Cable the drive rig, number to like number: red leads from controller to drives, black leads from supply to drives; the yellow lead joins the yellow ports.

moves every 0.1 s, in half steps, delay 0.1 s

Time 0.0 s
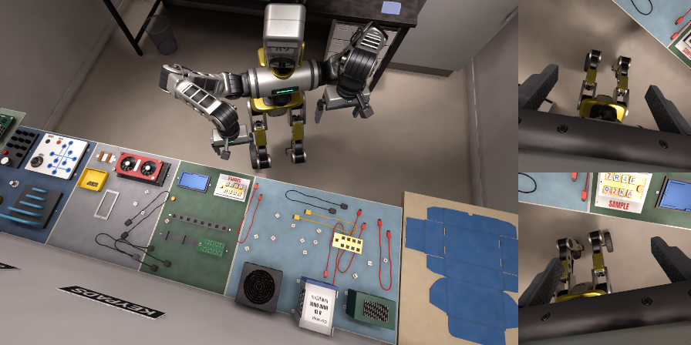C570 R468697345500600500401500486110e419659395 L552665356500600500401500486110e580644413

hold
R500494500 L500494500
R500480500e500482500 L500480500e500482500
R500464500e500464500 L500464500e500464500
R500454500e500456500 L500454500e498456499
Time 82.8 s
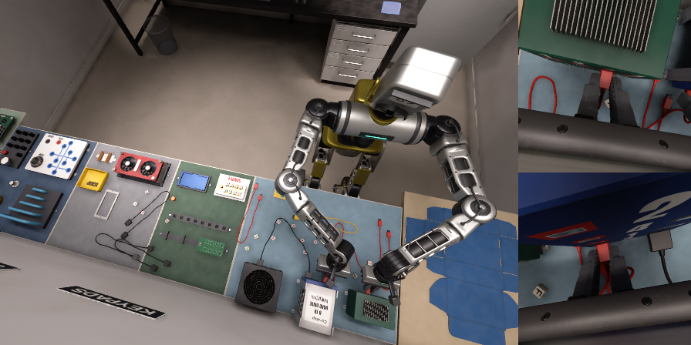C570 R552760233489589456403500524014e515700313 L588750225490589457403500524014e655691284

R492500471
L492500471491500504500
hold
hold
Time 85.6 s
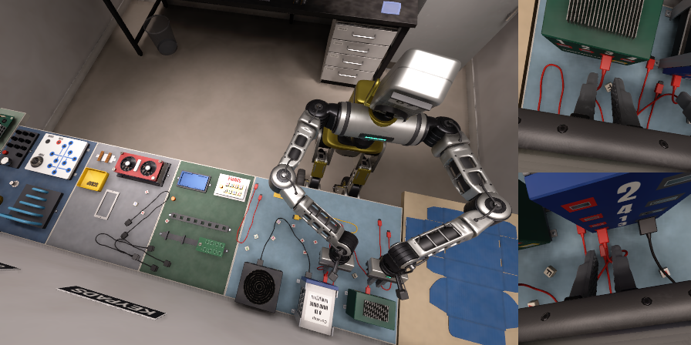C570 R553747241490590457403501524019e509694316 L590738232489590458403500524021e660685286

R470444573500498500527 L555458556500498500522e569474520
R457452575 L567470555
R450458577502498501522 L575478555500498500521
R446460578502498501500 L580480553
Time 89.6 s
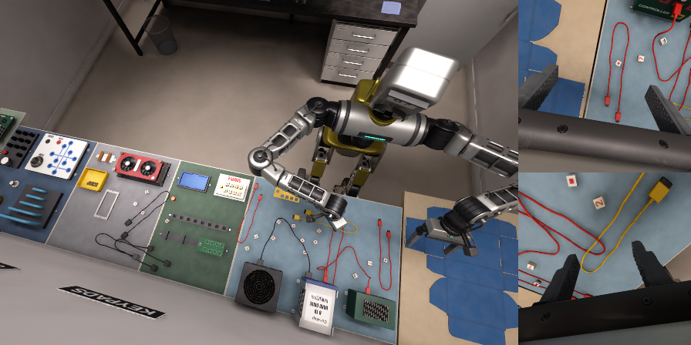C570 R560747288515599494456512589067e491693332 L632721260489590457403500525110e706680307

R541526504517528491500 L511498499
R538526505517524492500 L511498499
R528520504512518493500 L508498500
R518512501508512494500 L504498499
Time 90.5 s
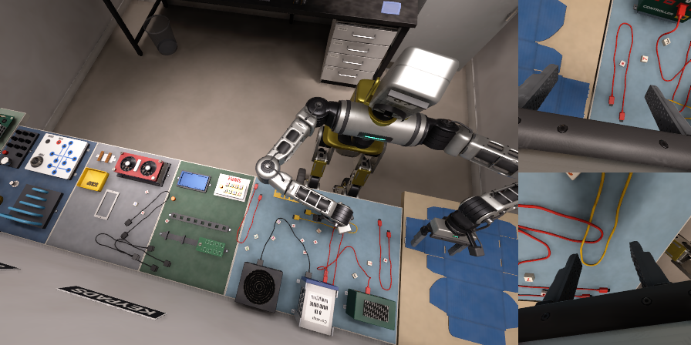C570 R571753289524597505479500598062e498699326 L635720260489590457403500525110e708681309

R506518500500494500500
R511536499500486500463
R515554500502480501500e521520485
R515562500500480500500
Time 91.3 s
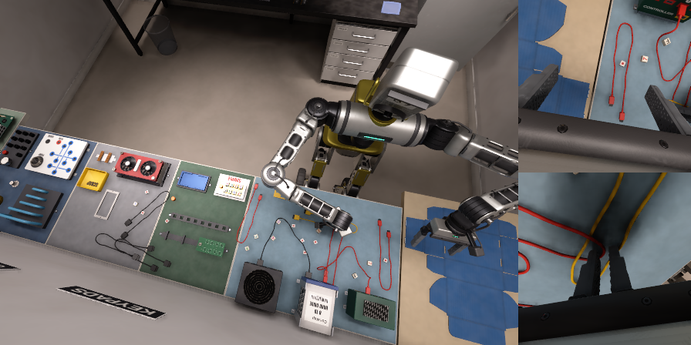C570 R574769289523597509464500593013e502706323 L635720260489590457403500525110e708682309

R500506500
R500504500500500500497
hold
R500504500
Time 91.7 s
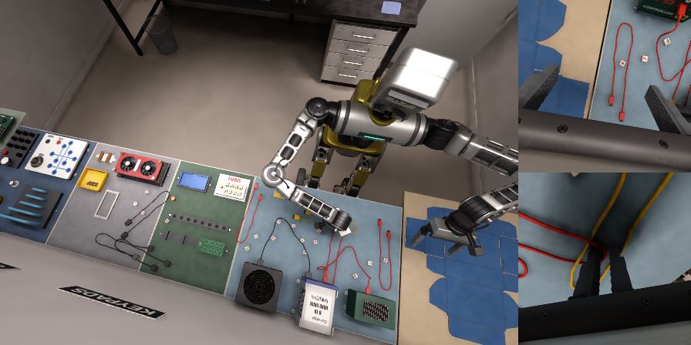C570 R574770289523597509464500593011e502707323 L635720260489590457403500525110e708682309

hold
hold
R500504500500500500489
hold
hold
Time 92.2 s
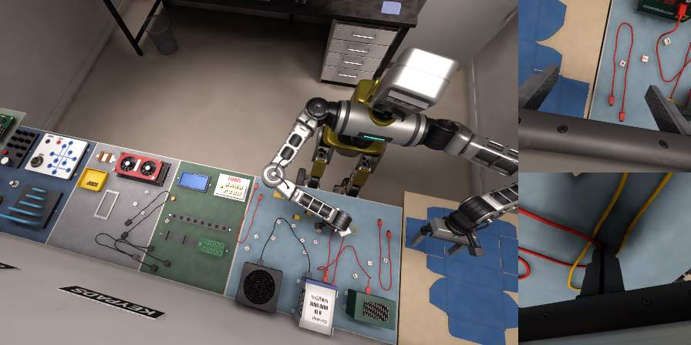C570 R574770288523597509464500593002e502707323 L635720260489590457403500525110e708682309

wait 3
R499498502
R499490502
R501474502
R501458502503500503500
R501442504505500504500
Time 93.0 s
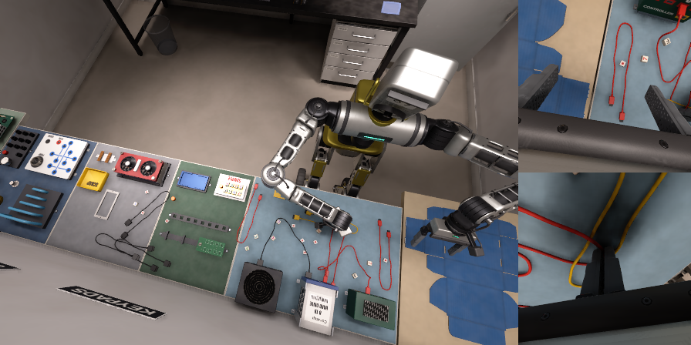C570 R574768289523597509464500593002e502706323 L635720260489590457403500525110e708682309

R503430505508500502500
R503422505508498502500e506458493
R501418504510498503500e510454493 Le500498500
R499418502
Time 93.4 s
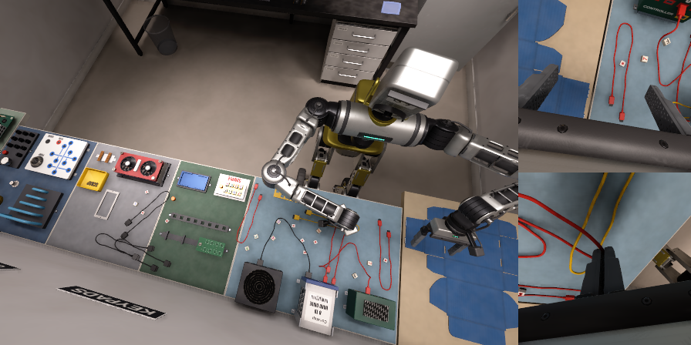C570 R574753290520597514463495593002e503698322 L635720260489590457403500525110e708681309

R501422498504500501500
R498424491
R496428486498500499500
R494430484494500498500
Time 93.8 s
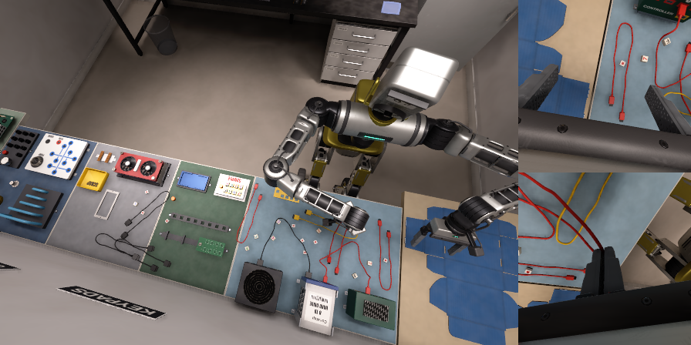C570 R574735289519597517463491593002e505690321 L635720260489590457403500525110e708681309

R495432482494500498500
R495438482494500498500
R494446484492502498500
R496454484492502498500
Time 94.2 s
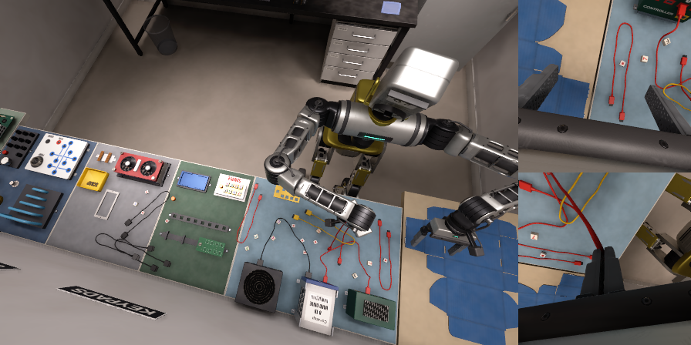C570 R573721285521597513463495593002e506683321 L635720260489590457403500525110e708681309

R494462484493502496500e500476506
R496468484493500496500
R494472484492500498500
R496472484492500498500
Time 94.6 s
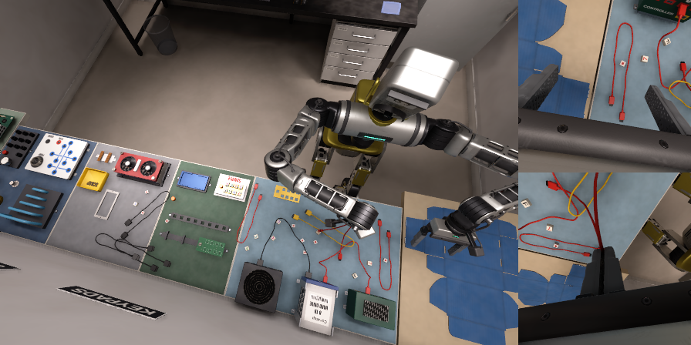C570 R572712282523597507464502593002e506678323 L635720260489590457403500525110e708682309

R496472484492502498500
R494472484492502498500
R494472484490502497500
R496470486493500496500
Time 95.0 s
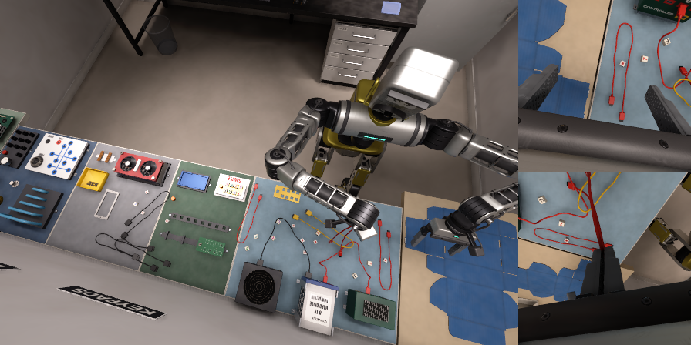C570 R571705278525597502465508593002e506676323 L635720260489590457403500525110e708681309

R495466488493500496500
R496458491
R498452493496502499500
R501450496
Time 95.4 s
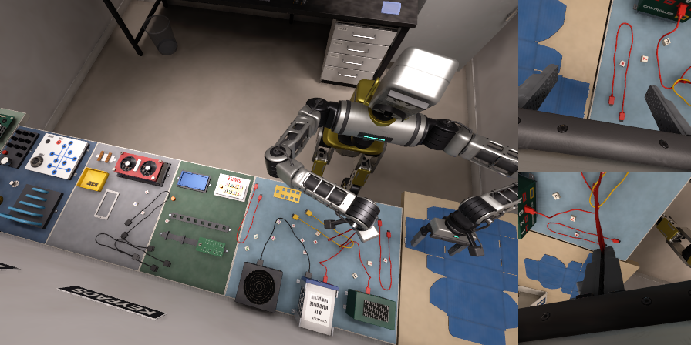C570 R570698276527596496466513593002e507673324 L635720260489590457403500525110e708681309

R501454498
R500466500
R500478500
R500490500
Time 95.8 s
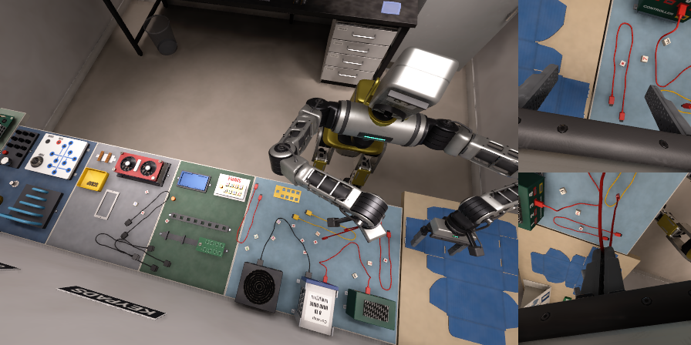C570 R570688275528596495466514593002e510668324 L635720260489590457403500525110e708681309

hold
R500500500
hold
hold
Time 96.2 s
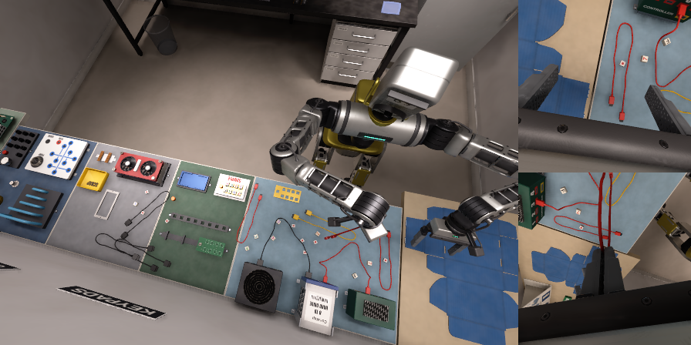C570 R570687275528596495466514593002e511668324 L635720260489590457403500525110e708681309

hold
hold
hold
hold
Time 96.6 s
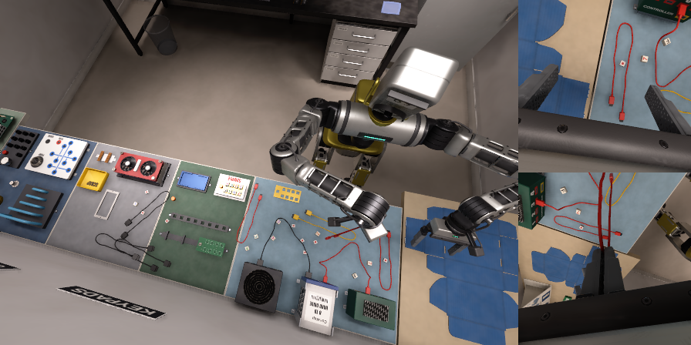C570 R570687275528596495466514593002e511668324 L635720260489590457403500525110e708681309

hold
hold
hold
hold
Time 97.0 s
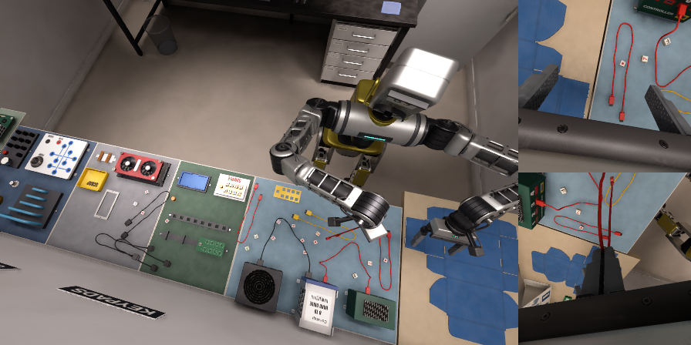C570 R570687275528596495466514593002e511668324 L635720260489590457403500525110e708681309

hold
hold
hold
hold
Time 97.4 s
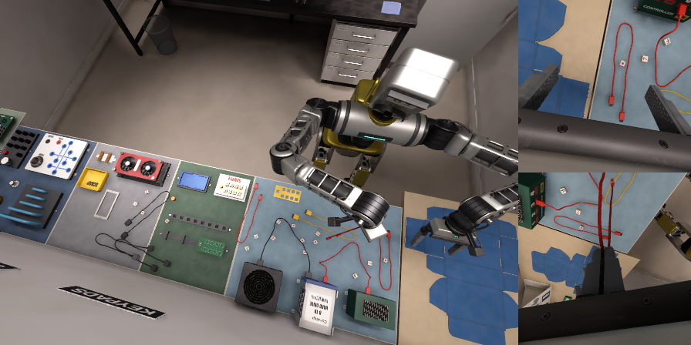C570 R570687275528596495466514593002e511668324 L635720260489590457403500525110e708681309

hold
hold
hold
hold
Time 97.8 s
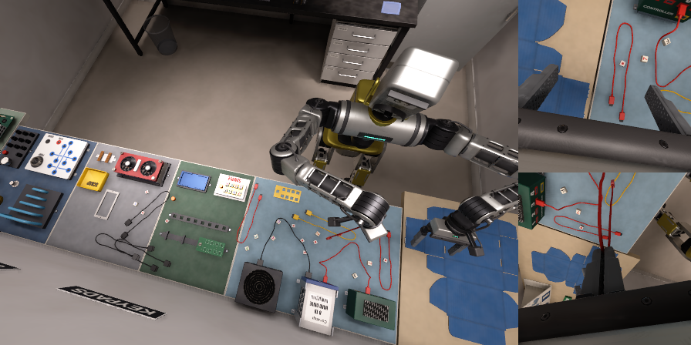C570 R570687275528596495466514593002e511668324 L635720260489590457403500525110e708681309

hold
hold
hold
R508498500498496501500
R521496500494492500500
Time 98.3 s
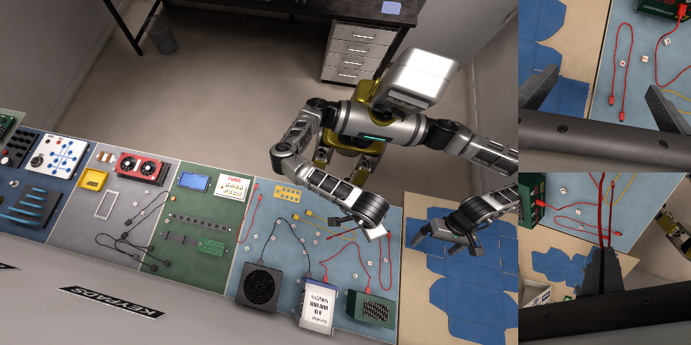C570 R570687275527596495466514593002e511668324 L635720260489590457403500525110e708681309

R541490502490486499500
R556488502485480500500
R566486501483474501500e536482492
R572484502482472499500
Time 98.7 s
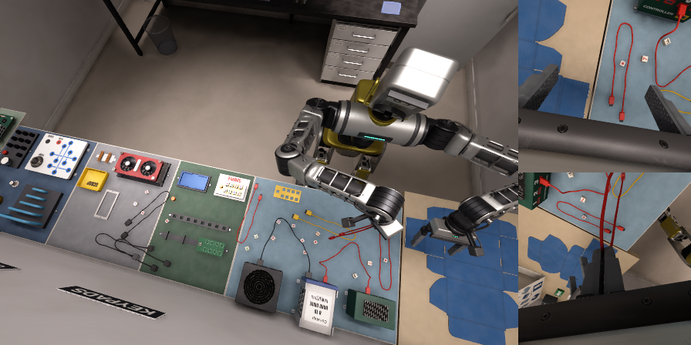C570 R580685275528595490455522586002e515667323 L635720260489590457403500525110e708681309

R576482504482474499500
R576484504481474501500
R575484501480472503500
R573484500480472503500
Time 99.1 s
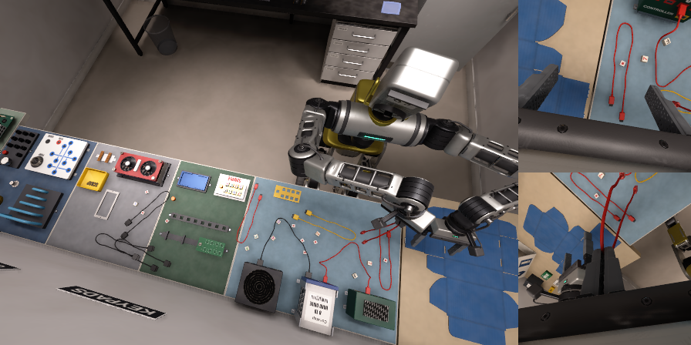C570 R596681276530594483438533571002e525663320 L635720260489590457403500525110e708681309

R568488501481476501500
R560498503483480501500
R543518504489484501500
R524536503493490502500e504510495
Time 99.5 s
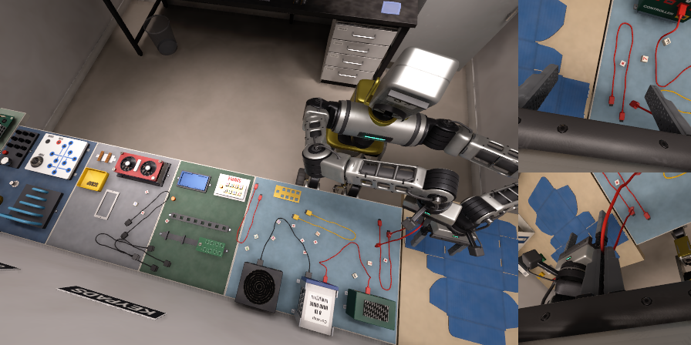C570 R610680276532592476426540554002e535661319 L635720260489590457403500525110e708681309

R508552500498496501500e490516493
R499558502
R494562505503500503500
R490562507505500506500
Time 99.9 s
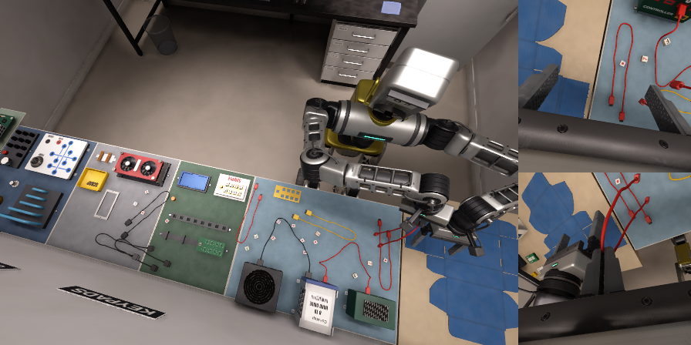C570 R612691277532592476424540551002e533665317 L635720260489590457403500525110e708681309

R482554511505500510500
R470548518510500515500
R461542526515500519500
R453538532516500523500
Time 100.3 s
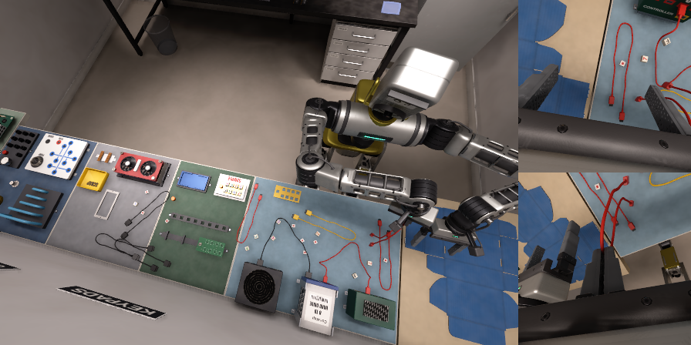C570 R607703280523595482421530553002e530670316 L635720260489590457403500525110e708681309

R448540535517498528500
R446542536517494528500e489500503
R443544538517490528500
R443546539515488525500
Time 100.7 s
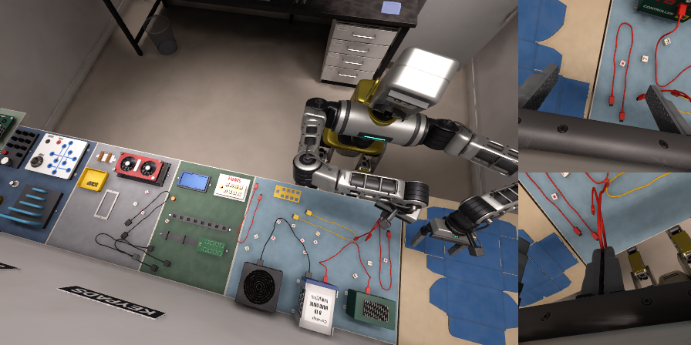C570 R596712288504600494416507553002e528671316 L635720260489590457403500525110e708681309

R443548539514488525500
R443550538512486522500
R443552538509484517500
R446556536505482510500
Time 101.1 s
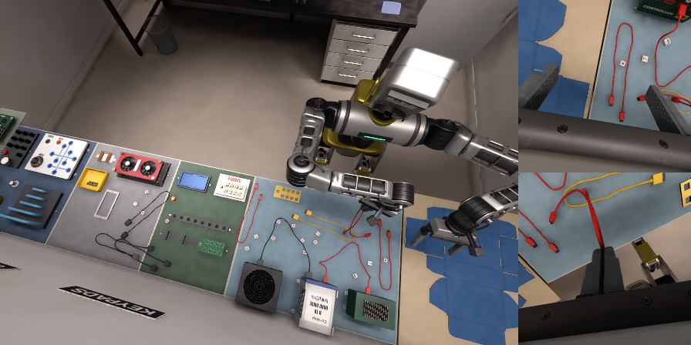C570 R583723296487599504411487544002e523674316 L635720260489590457403500525110e708681309

R446556536503480503500
R448558535501478498500e440526520
R451560533499478496500
R453560532500480494500
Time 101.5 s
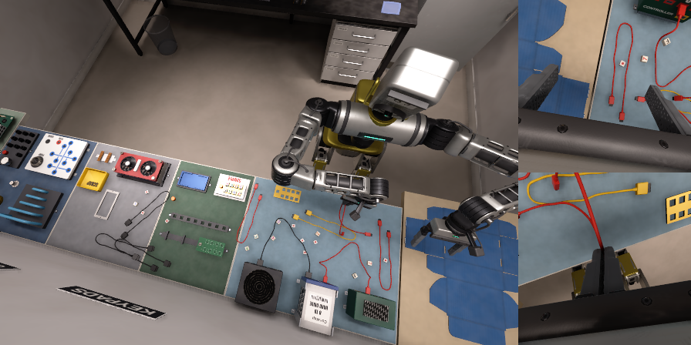C570 R571736304485599502406485529002e511680319 L635720260489590457403499525110e708681309

R456560529500480492500
R459560527498478491500
R461562526497478489500
R463560527500480487500
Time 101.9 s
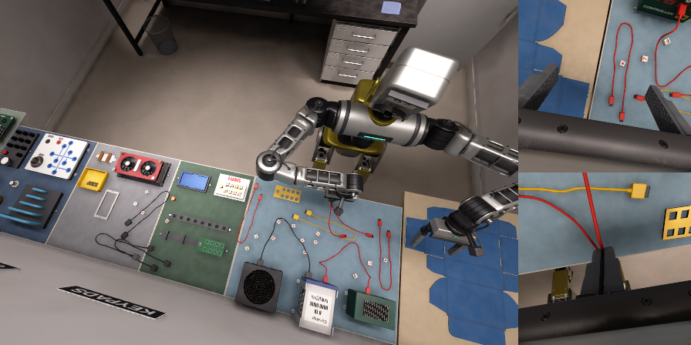C570 R562749311491600499401491513002e498689326 L635720260489590457403499525110e708681309

R466556523499482489500
R469552520498484493500
R473546519499486496500
R477542516501488498500
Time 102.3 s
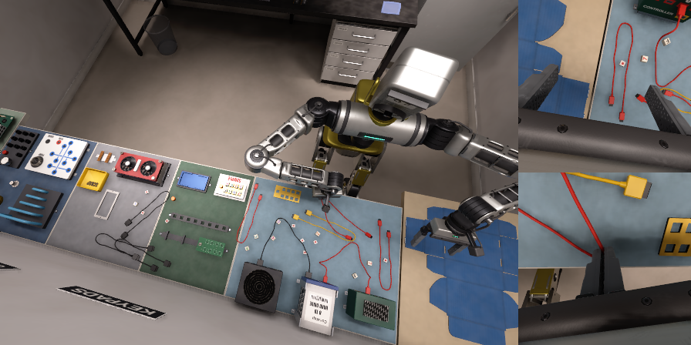C570 R555761316498600498400498500002e487697336 L635720260489590457403499525110e708681309

R480536513501492498500
R484532512501492498500
R487524509500494500500
R492514506500496500500
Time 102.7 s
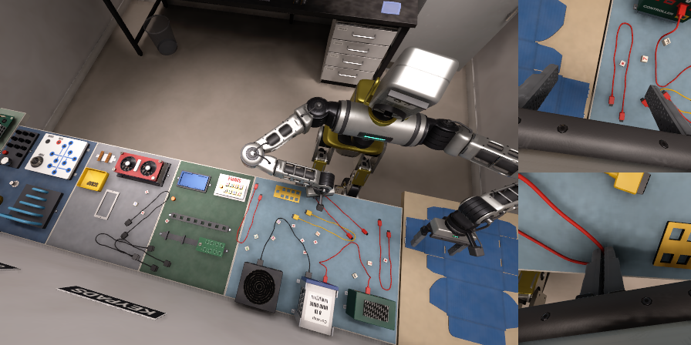C570 R550769319500600498400500493002e483702342 L635720260489590457403500525110e708681309

R495506503
hold
hold
hold
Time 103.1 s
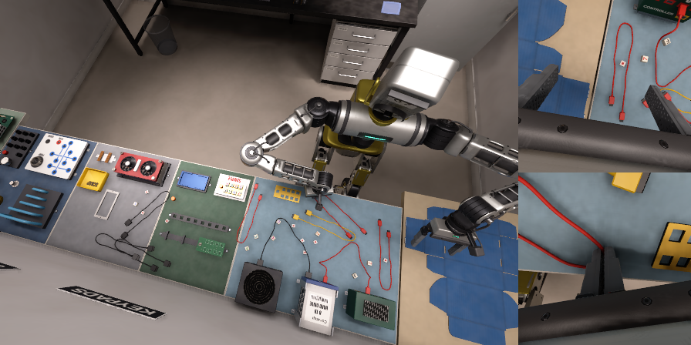C570 R550770319500600498400500492002e482702343 L635720260489590457403500525110e708681309

R498504501500500500516
hold
hold
hold
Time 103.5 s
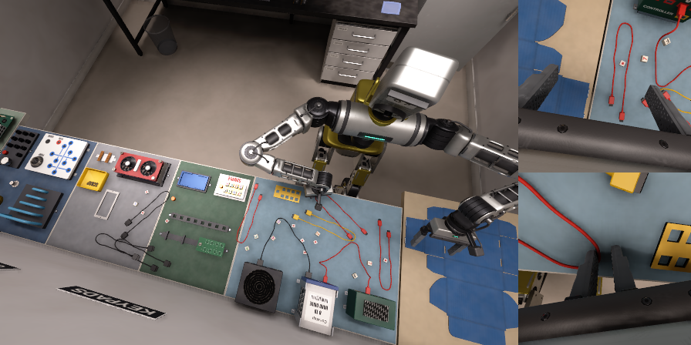C570 R550770319501600497400500492018e482702344 L635720260489590457403500525110e708681309

hold
hold
R502496501e504492495
R500484500501502502504e502486494
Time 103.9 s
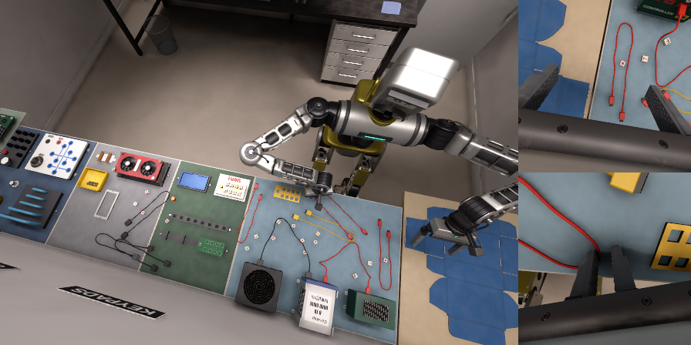C570 R550770319501600498400500492018e482702344 L635720260489590457403500525110e708681309

R496466493498502501500e498476501 L498500499
R490450485494504500516 L494500500
R479440471489508501500 L489502501
R471436456485512502518 L485504502
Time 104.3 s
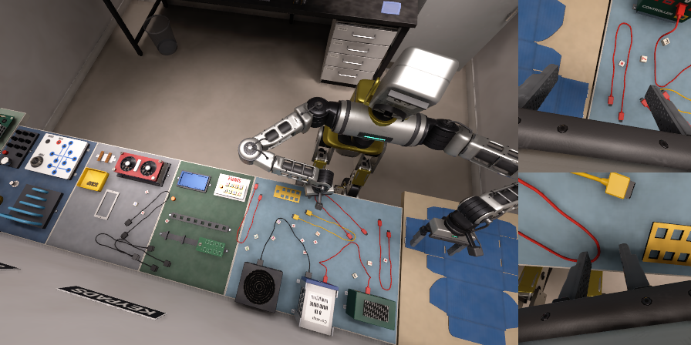C570 R548761317500600495400499494036e481698344 L634720260489590457403500525110e707681309

R466434446481514501500 L481504501
R461432441479516500517 L479504500
R459432440479516502500 L477504501
R459432440479516502518 L477506501
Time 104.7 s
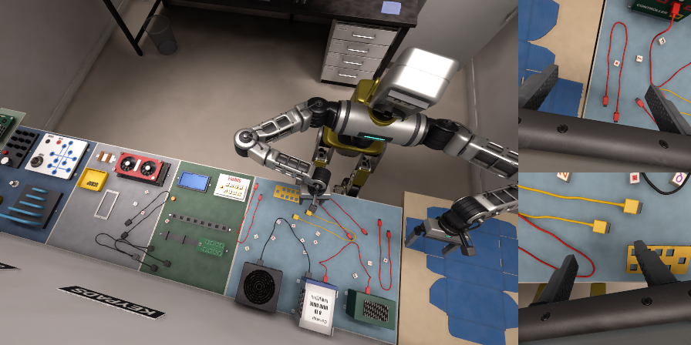C570 R540747305498598480400499506071e478691350 L630721260489590457403500524110e705680306

R459432440479516502500 L479506500
R459432442479516502515 L479504500
R462434445479514502500e499476512 L481504501
R465440448480514503506 L481504501
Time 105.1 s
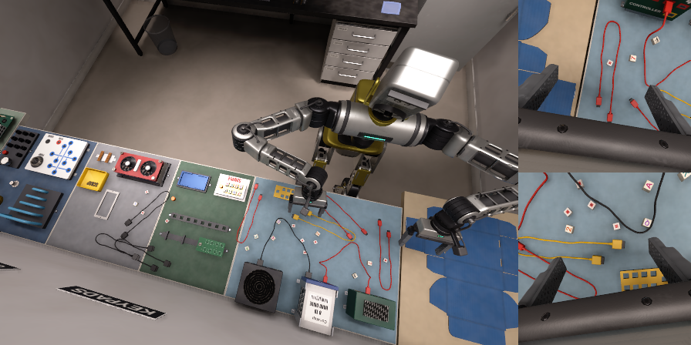C570 R531732292493594466402499518104e477687354 L625722260489590457403500525110e701679303

R474456461487510502500 L487502500e487488494
R485472475491506502500 L492502500e490488497
R493486490 L496500501e494494498
Le497504497
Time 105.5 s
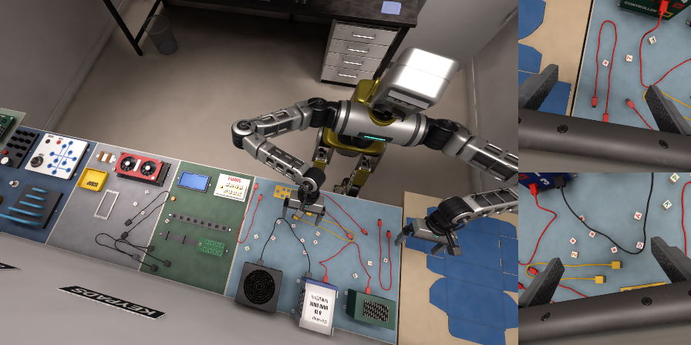C570 R526723285489590458403500524110e477684355 L623723260489590457403500524110e699677301

hold
hold
R511508499500496500497 L507500498500494500497
R525514499502488501488 L514500496501486502488
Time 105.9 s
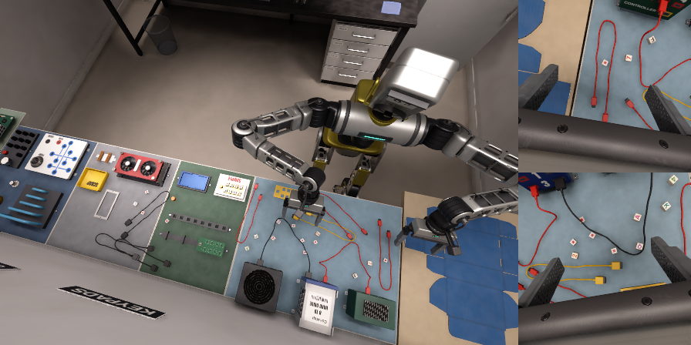C570 R526723285489590457403500524110e477683355 L623723260489590457403500524110e699678301

R544526498504478499500 L521500492503478505500
R561534497504470499491 L528500491504470507492
R570538497504464499500 L532500491504466507500
R571540498504462499492 L534500489504464507491
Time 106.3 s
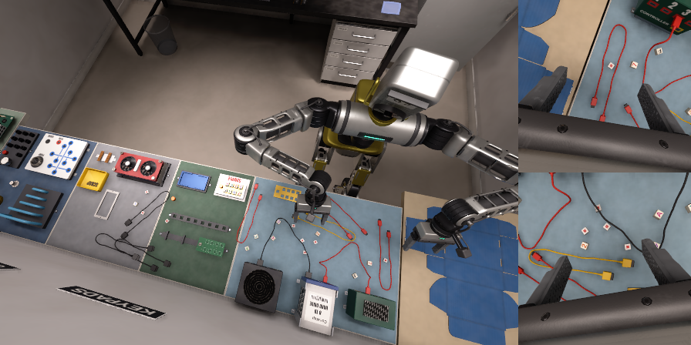C570 R537729284497591459400499506089e479685350 L628723259493590458400495505090e700679302

R571542498502464501500 L535500487502464507500
R571540498500464500491e523510463 L535500487502464507491e510500509
R571540498501464498500 L534500489502464509500e509498511
R571538498499464498491 L534500489500462508491
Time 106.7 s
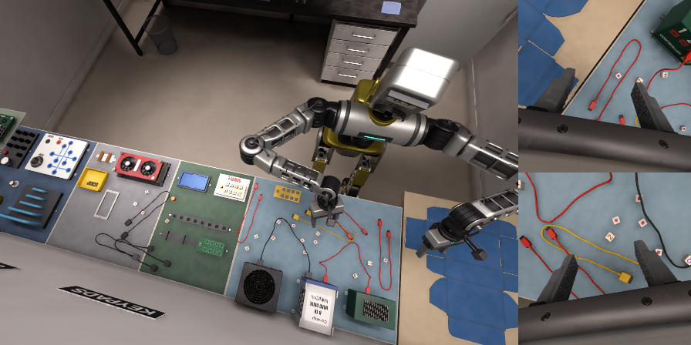C570 R553738284508592461403499478072e484688341 L636723256500591459403490478072e702679304

R571540498499464498500 L534500489500462506500
R570540497497464497491 L534500489500464506491
R568538497494464498500 L534500489498466508500
R565534498496466499497 L532500491498468506497
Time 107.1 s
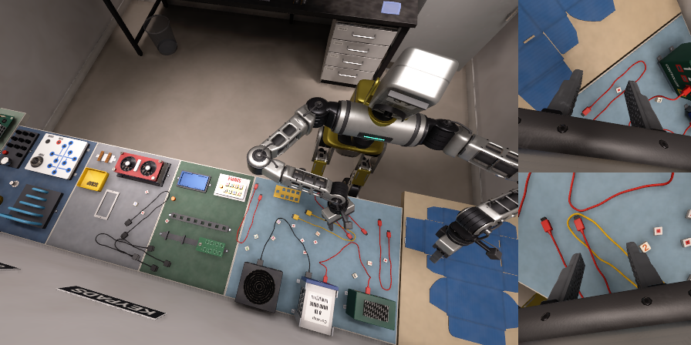C570 R568747283520591463412500452054e490693333 L643723253506591460414484452054e704680306

R550526500499476498500 L523500492499474504500
R532518499499484498500 L514502494499482504500
R515508500 L507500498
R504502499498498499500e505494497
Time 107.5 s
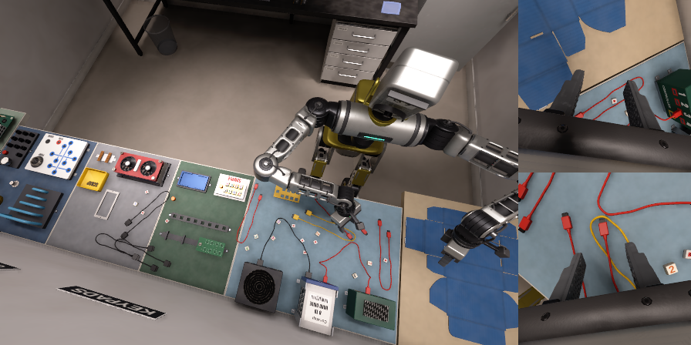C570 R578752283527590466422500438051e495697328 L648723252510591460424481438051e706681307

hold
hold
R504512493500502500491
R511526482500502500474
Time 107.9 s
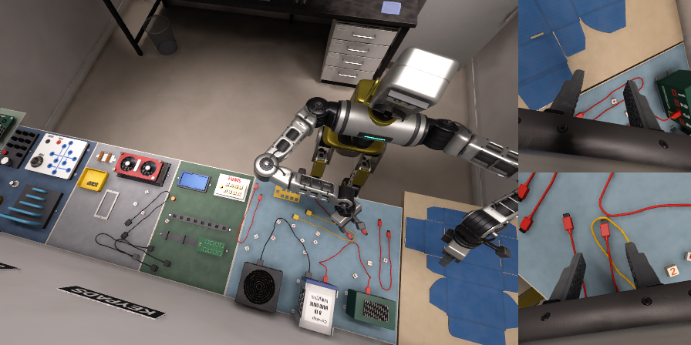C570 R578752283527590465422500438051e496696327 L648723252510591460424481438051e706681307

R521542473502502501500
R522552467502504501494
R518552474
R511546484
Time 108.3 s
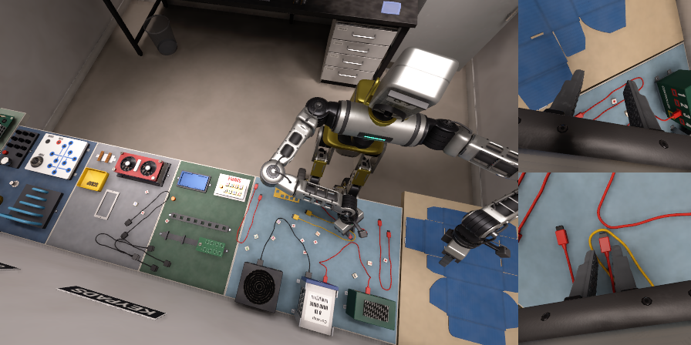C570 R582762277526590466420500439019e501701323 L648723252510591460424481438051e706681307

R506536493
R502526499
R500516500
R500510500
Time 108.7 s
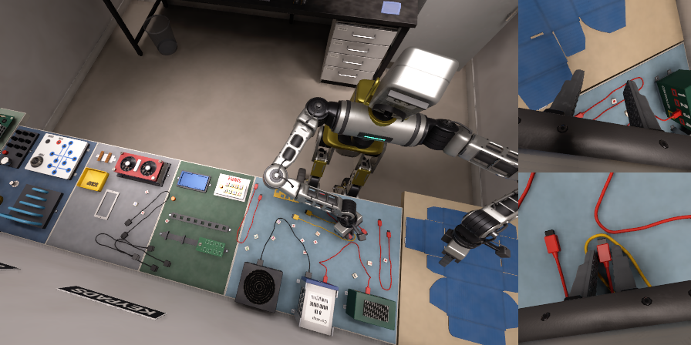C570 R583769275526590465420500440019e504706322 L648723252510591460424481438051e706681307

hold
hold
R500508500500502500497
hold
R498508499
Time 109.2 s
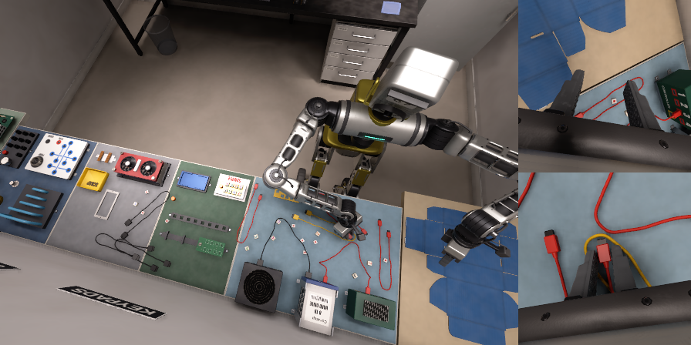C570 R583769275527590465420500440016e504707322 L648723252510591460424481438051e706681307

hold
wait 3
R498508499501500502484
hold
R496508499499500502500
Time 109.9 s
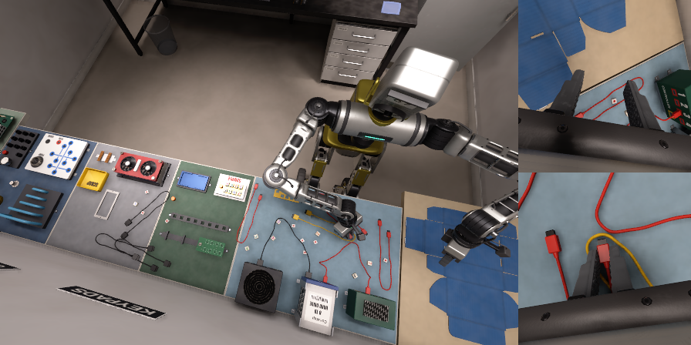C570 R584769275527590465420501440014e504707322 L648723252510591460424481438051e706681307

hold
hold
hold
R496500499
R494490500501502502500
